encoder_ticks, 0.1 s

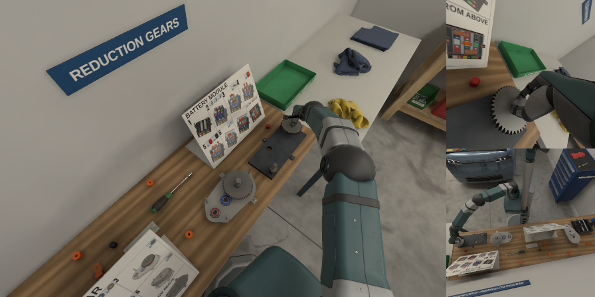R joints -41 73 50 20 0, 627 519 83, 0 0 -100, 75 66 0, 5, tips 15 33 124, 16 61 125, 7 45 63. Torso joints 765. Base. Head 53 58. Camera -17 230 842, 32 42 -85, 80 -60 0
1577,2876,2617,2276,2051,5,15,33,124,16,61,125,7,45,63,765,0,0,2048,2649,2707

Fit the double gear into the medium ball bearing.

1574,2823,2675,2272,2048,0,19,66,109,22,30,109,7,45,63,765,0,0,2048,2648,2707
